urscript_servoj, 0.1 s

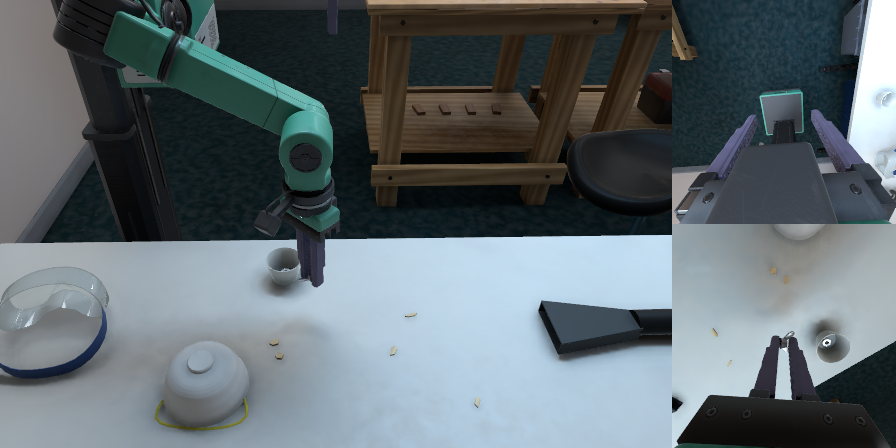R joints 2 112 -29 100 110 -62 -46, 350 -528 84, 0 -1 -100, -71 71 -1, 13. L joints 123 13 -86 94 123 -98 84, 389 -47 318, 0 0 -100, 0 -100 0, 80. Torso joints 714. Camera 373 -1098 644, 2 78 -63, 100 -2 0
servoj([0.0392, 1.9579, -0.4993, 1.7401, 1.9118, -1.0807, -0.8078]) # right
rq_move(214) # right
servoj([2.1429, 0.2221, -1.5036, 1.6360, 2.1467, -1.7128, 1.4746]) # left
rq_move(0) # left
set_torso([0.714])

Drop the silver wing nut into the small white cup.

servoj([0.1403, 2.1053, -0.6412, 1.9748, 1.9516, -0.9712, -0.7150]) # right
rq_move(255) # right
servoj([2.1430, 0.2219, -1.5034, 1.6368, 2.1460, -1.7118, 1.4749]) # left
